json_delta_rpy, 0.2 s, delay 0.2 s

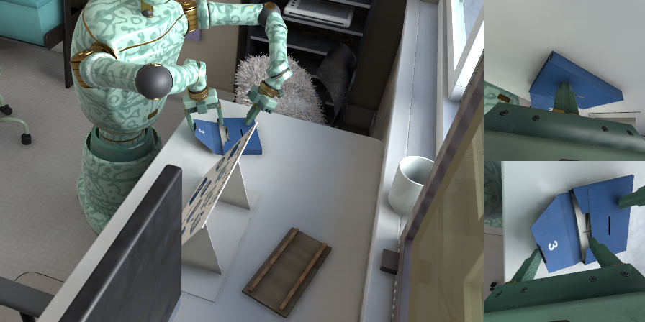R 409 -16 66, 18 15 -97, 76 61 24, 90. L 499 118 38, -25 -44 -86, 86 -51 1, 0. Base. Camera 1115 -1161 1065, -33 68 -65, 86 50 9

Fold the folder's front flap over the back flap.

{"right": {"position": {"x": -4.4, "y": -3.6, "z": 1.6}, "rotation": {"roll": -2.5, "pitch": 2.5, "yaw": -0.1}}}
